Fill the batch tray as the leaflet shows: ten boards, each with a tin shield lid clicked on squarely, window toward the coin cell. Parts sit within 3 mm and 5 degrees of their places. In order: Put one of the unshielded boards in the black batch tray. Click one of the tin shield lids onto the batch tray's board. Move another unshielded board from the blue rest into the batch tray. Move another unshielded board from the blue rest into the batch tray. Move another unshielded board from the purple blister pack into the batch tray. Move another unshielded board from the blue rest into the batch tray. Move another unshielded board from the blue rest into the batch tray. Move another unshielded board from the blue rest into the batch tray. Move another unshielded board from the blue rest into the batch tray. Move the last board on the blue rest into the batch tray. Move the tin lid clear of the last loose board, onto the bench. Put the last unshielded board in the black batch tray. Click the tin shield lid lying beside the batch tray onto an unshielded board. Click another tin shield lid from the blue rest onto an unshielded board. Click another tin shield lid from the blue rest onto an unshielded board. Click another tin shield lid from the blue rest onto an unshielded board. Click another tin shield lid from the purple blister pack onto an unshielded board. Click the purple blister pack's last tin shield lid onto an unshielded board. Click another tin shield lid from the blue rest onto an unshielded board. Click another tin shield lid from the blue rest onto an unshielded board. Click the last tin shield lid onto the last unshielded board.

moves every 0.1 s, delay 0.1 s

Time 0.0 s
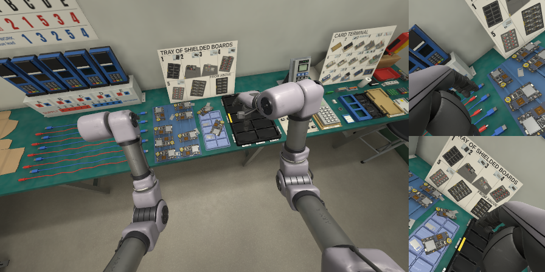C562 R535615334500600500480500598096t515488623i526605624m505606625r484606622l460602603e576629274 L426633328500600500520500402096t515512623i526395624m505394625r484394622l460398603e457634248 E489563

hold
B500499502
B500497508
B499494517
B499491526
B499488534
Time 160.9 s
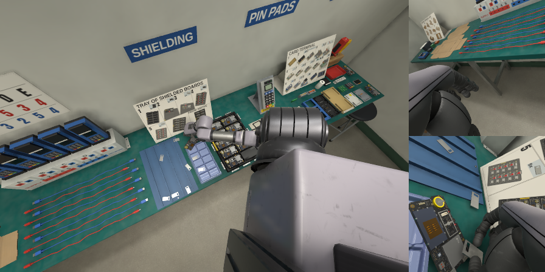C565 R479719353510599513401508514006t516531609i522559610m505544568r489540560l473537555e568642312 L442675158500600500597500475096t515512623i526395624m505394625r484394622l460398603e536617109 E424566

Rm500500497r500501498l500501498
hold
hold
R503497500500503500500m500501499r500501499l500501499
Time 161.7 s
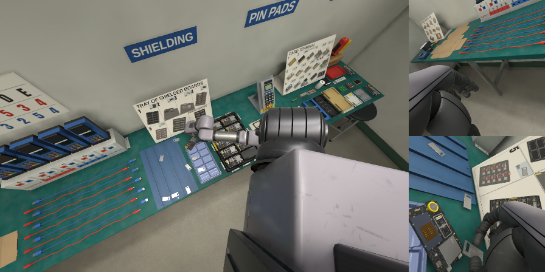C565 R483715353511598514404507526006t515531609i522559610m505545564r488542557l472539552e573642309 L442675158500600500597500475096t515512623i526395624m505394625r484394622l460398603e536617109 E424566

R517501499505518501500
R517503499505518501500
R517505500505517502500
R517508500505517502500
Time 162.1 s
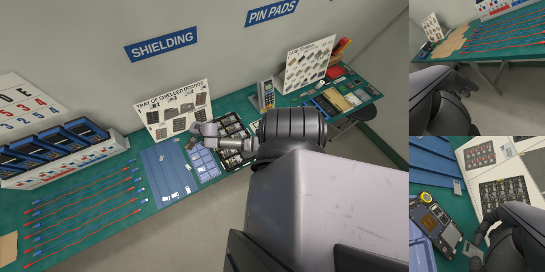C565 R490716353514597518414503551006t515531609i522559610m505545564r488542557l472539552e576642302 L442675158500600500597500475096t515512623i526395624m505394625r484394622l460398603e536617109 E424566

R517511500506517502500
R513513499505514502500
R509515499503509501500
R504513500
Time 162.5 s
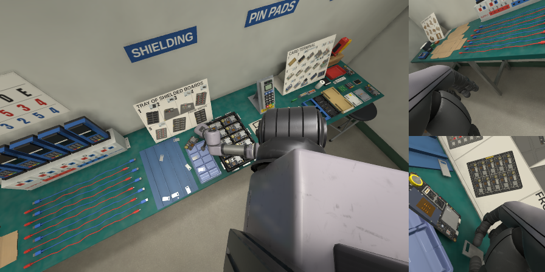C565 R497721353515596522427496568006t515531609i522559610m505545564r488542557l472539552e576643297 L442675158500600500597500475096t515512623i526395624m505394625r484394622l460398603e536617109 E424566

R501510501501501500500t501503499i500496498
Rt500501499i500499499
Rt500499500i500501500
hold
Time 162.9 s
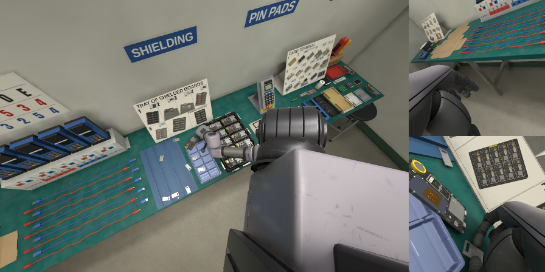C565 R497724353515596522429495570006t515531608i522559610m505545564r488542557l472539552e575644296 L442675158500600500597500475096t515512623i526395624m505394625r484394622l460398603e536617109 E424566

Rt500499500i500502500
Rt500496500i500505500m500499504r500499504l500499503
Rt500498500m500500506r500499505l500499505
Rm500500506r500499506l500498505
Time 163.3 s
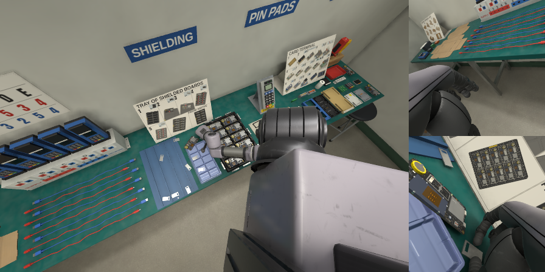C565 R497724353516596522429495570010t515528608i522563610m505544567r488541559l473539554e575644296 L442675158500600500597500475096t515512623i526395624m505394625r484394622l460398603e536617109 E424566

Rm500500505r500499505l500499504
Rm500499504
R500499500r500500502l500500502
R500493500
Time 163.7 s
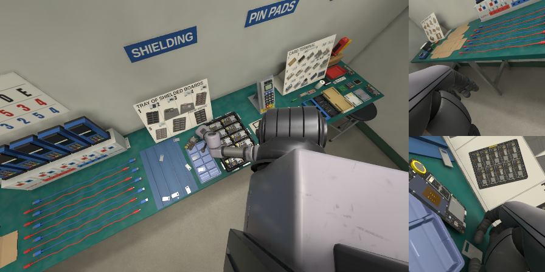C565 R497724353516596522429495570011t515528608i522565610m505543573r489540565l473538558e575644296 L442675158500600500597500475096t515512623i526395624m505394625r484394622l460398603e536617109 E424566

R500488500
R500491500
hold
hold
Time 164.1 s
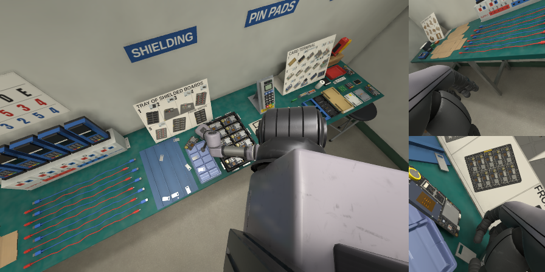C565 R497721353515596522429495570011t515528608i522565610m505543574r489540566l473538559e577643296 L442675158500600500597500475096t515512623i526395624m505394625r484394622l460398603e536617109 E424566

hold
R500496500498501502500
R500490501495501503500
R501484502493500505500
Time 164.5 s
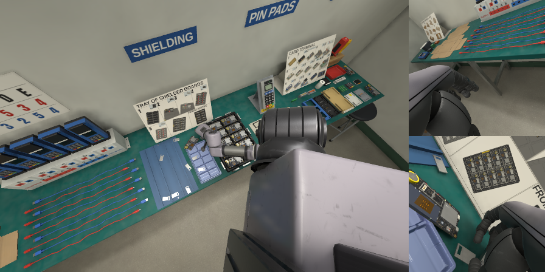C565 R497719353513597519429496571011t515528608i522565610m505543574r489540566l473538559e578642298 L442675158500600500597500475096t515512623i526395624m505394625r484394622l460398603e536617109 E424566

R501479502491499506500
R502476502489500507500
R501477502490500507500
R501482502492500505500
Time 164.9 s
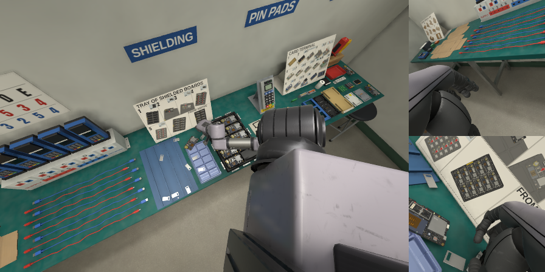C565 R497709353503600505429499571011t515528608i522565610m505543574r489540566l473538559e586635308 L442675158500600500597500475096t515512623i526395624m505394625r484394622l460398603e535617109 E424566

R500488500494500504500
R500494500
R500498500
hold
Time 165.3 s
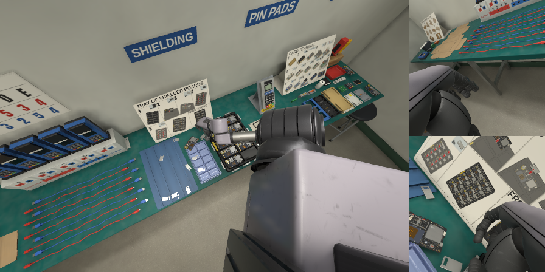C565 R497706353500600500429500571011t515528608i522565610m505543574r489540566l473538559e589631313 L442675158500600500597500475096t515512623i526395624m505394625r484394622l460398603e536617109 E424566

hold
B499502496
B496506484
B493511467
B490516451
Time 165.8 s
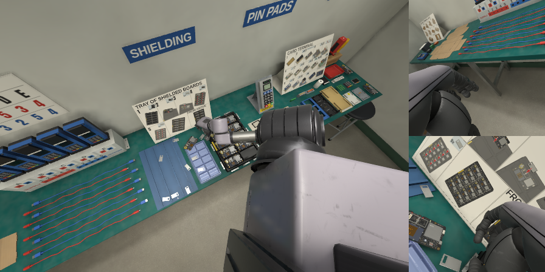C565 R500706353500600500431500572011t515528608i522565610m505543574r489540566l473538559e593631309 L441675159500600500596500473096t515512623i526395624m505394625r484394622l460398603e532617107 E424566

B489521440
B488523435
B487523434
R500500500500500500500 B488521439
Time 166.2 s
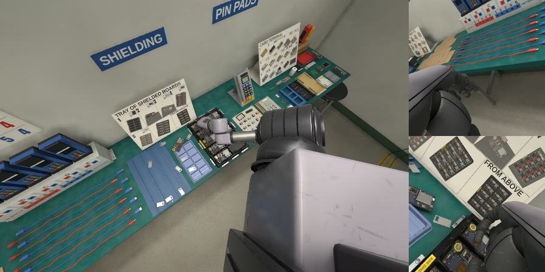C566 R503708349500600500432500574011t515528608i522565610m505543574r489540566l473538559e595633302 L439677156500600500596500471096t515512623i526395624m505394625r484394622l460398603e528619103 E424566

B490517449
B493512464
B497506482
hold
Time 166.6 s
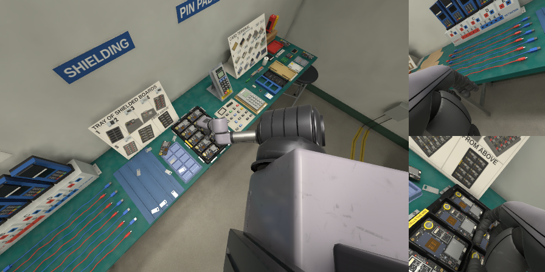C566 R502707352500600500429500571011t515528608i522565610m505543574r489540566l473538559e594632312 L446676157500600500597500475096t515512623i526395624m505394625r484394622l460398603e539618108 E424566

hold
hold
hold
hold
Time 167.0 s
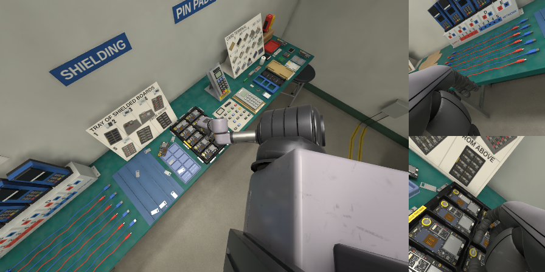C566 R499707352500600500428500570011t515528608i522565610m505543574r489540566l473538559e592632314 L447676156500600500597500476096t515512623i526395624m505394625r484394622l460398603e541618109 E424566

hold
R491497497499498499500t500498500i500502500
R480495492499496499500t500495500i500505500
R465496487498493498500t500491500i501508500
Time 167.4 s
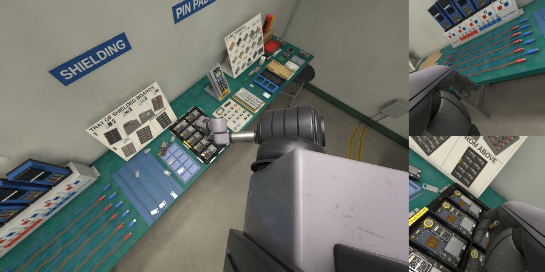C566 R495706350501600499426501568014t515526608i523567610m505543574r489540566l473538559e589634313 L447676156500600500597500476096t515512623i526395624m505394625r484394622l460398603e541618109 E424566

R455498483496490497500t500489501i501510499
R449500481496488496500t500493500
R447502480496488496500
R447504480495488497500i500501500
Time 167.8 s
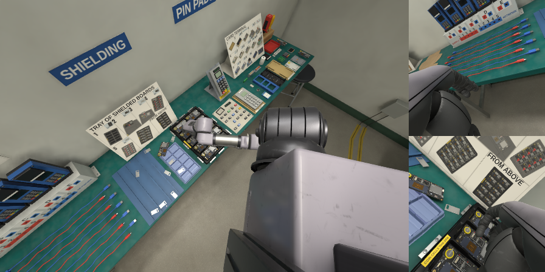C566 R475706342506600494417509555028t515516609i524577609m505543574r489540566l473538559e569646305 L447676156500600500597500476096t515512623i526395624m505394625r484394622l460398603e541618109 E424566

R447504480495489497500
R448506481496489497500
R449508481496489498500
R449511481495489498500
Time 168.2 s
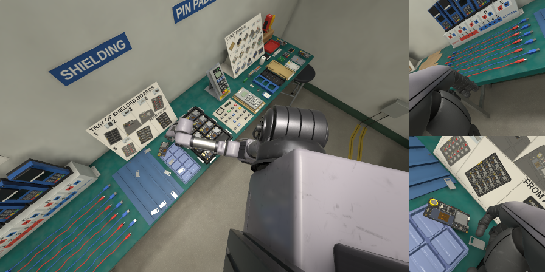C566 R453709333512599489409516539028t515516608i524577609m505543574r489540566l473538559e544652298 L447676156500600500597500476096t515512623i526395624m505394625r484394622l460398603e541618109 E424566

R453513483495490498500
R466515487497492499500
R481515492498495500500
R493510497
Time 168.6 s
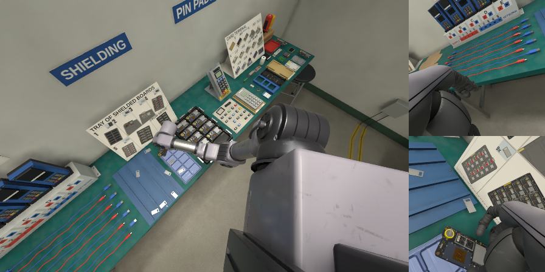C566 R438715327516598485406520527028t515516608i524577609m505543574r489540566l473538559e526650296 L447676156500600500597500476096t515512623i526395624m505394625r484394622l460398603e541618109 E424566

hold
R500500500
hold
R500501500
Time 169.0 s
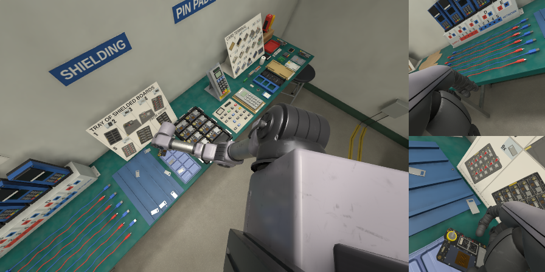C566 R437716327516598485406519526028t515516608i524577609m505543574r489540566l473538559e525650296 L447676156500600500597500476096t515512623i526395624m505394625r484394622l460398603e541618109 E424566

R500508499
R501515498
R502516498
R502512499501500500500
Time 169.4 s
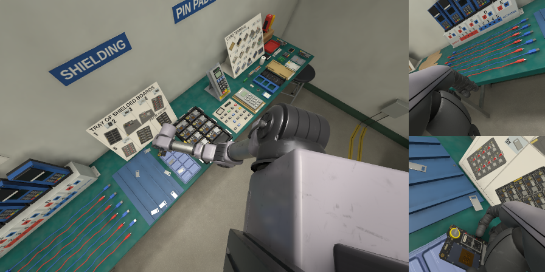C566 R438721327516598485406520526028t515516608i524577609m505543574r489540566l473538559e524650295 L447676156500600500597500476096t515512623i526395624m505394625r484394622l460398603e541618109 E424566

R501506499
hold
hold
Rt500504500i500499501
Rt500507500i499495501
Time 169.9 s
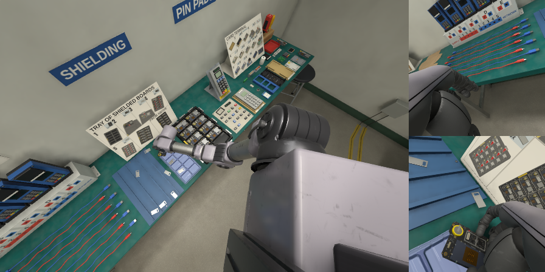C566 R438723326516598485406519527028t515517608i524577609m505543574r489540566l473538559e524650295 L447676156500600500597500476096t515512623i526395624m505394625r484394622l460398603e541618109 E424566

hold
Rt500501500i500499500
Rt501504499i500497498m500500499r500500499l500500499
Rt501505499i500496498m500500497r500500497l500500497
R501501500
R500497501m500500497r500500497l500500497
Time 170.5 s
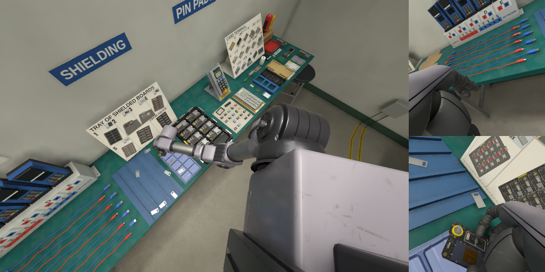C566 R438722326516598485406519527025t515519608i524576609m505543572r489540564l473538557e524650295 L447676156500600500597500476096t515512623i526395624m505394625r484394622l460398603e541618109 E424566

R500492501m500500497r500500497l500500498
R499486502
R498483502m500500497r500500497l500501498
R498488501
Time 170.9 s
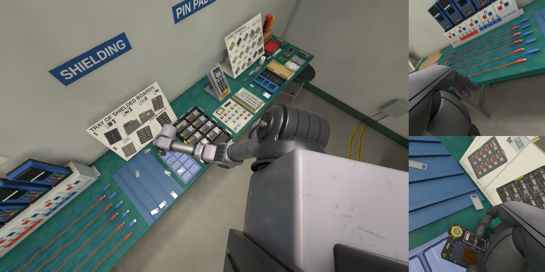C566 R438718327516598486406519527025t515519609i524576609m505543568r489540561l473538555e525650295 L447676156500600500597500476096t515512623i526395624m505394625r484394622l460398603e541618109 E424566

Rm500500497r500501498l500501498
hold
hold
Rm500501499r500501499l500501499
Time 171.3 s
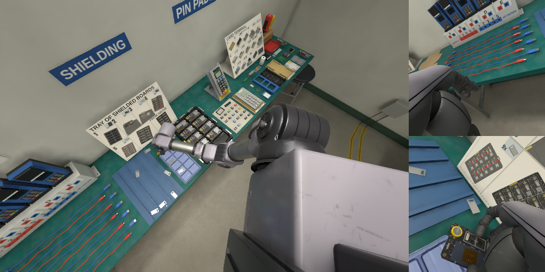C566 R437716327516598485406519527025t515519609i524575609m505543565r488541558l473539553e525650295 L447676156500600500597500476096t515512623i526395624m505394625r484394622l460398603e541618109 E424566

hold
R505498501500501500500
R515496502501503500500
R530495505502506501500
R544496507502508501500
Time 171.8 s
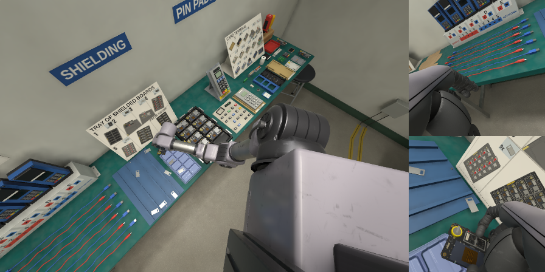C566 R441715328515598486406519530025t515520609i524575609m505544564r488542557l472540552e533651295 L447676156500600500597500476096t515512623i526395624m505394625r484394622l460398603e541618109 E424566

R553497509502509502500
R555498510503510502500
R556500510503511502500
R557500509502511502500
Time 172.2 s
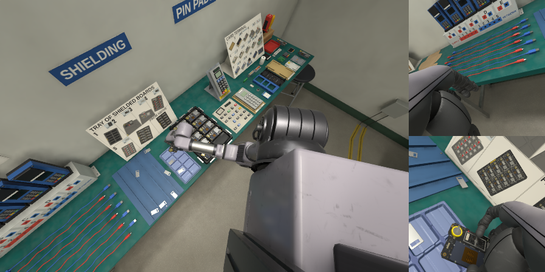C566 R463714332510599488411514543025t515519609i524575609m505544564r488542557l472540552e558651297 L447676156500600500597500476096t515512623i526395624m505394625r484394622l460398603e541618109 E424566

R557501509502511502500
R555501510502510502500
R556502510502510502500
R556502510502511503500
